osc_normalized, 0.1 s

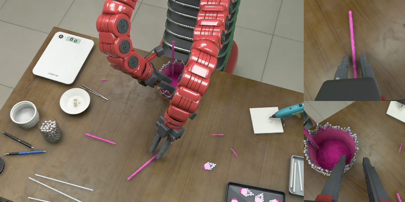R 585 57 102, -33 53 -78, 75 65 12, 34. L 803 79 25, 45 -24 -86, -48 -88 -1, 22. Camera 1285 271 1212, -48 -20 -86, -34 94 -3

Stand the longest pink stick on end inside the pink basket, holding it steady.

[0.000, 0.000, 0.000, 0.000, 0.000, 0.000, 0.16, 0.000, 0.000, -0.016, 0.000, 0.000, 0.000, 0.46]
